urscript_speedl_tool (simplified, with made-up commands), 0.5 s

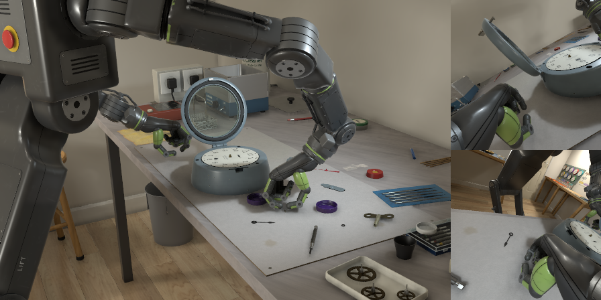R 111 553 1155, -9 97 -24, -98 -4 20, 0, tips 17 36 106, 18 58 108, 6 44 74, -10 40 66, -22 39 60. L -151 528 1492, 36 93 -8, -88 31 -37, 3, tips 17 -34 107, 18 -60 107, 6 -43 74, -10 -40 66, -21 -39 59. Base. Camera 554, -1 33 94, 100 4 0

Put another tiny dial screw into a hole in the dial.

right: speedl(in_tool([-0.001, -0.001, 0.003, 0.00, 0.00, 0.00]), a=5)
right: rq_move(255)
right: set_thumb([0.000, 0.000, 0.000])
right: set_index([0.000, 0.000, 0.000])
right: set_middle([0.000, 0.000, 0.000])
right: set_ring([0.000, 0.000, 0.000])
right: set_little([0.000, 0.000, 0.000])
left: speedl(in_tool([0.000, 0.000, 0.000, 0.00, 0.00, 0.00]), a=5)
left: rq_move(247)
left: set_thumb([0.000, 0.000, 0.000])
left: set_index([0.000, 0.000, 0.000])
left: set_middle([0.000, 0.000, 0.000])
left: set_ring([0.000, 0.000, 0.000])
left: set_little([0.000, 0.000, 0.000])
set_base([0.000, 0.000, 0.000])
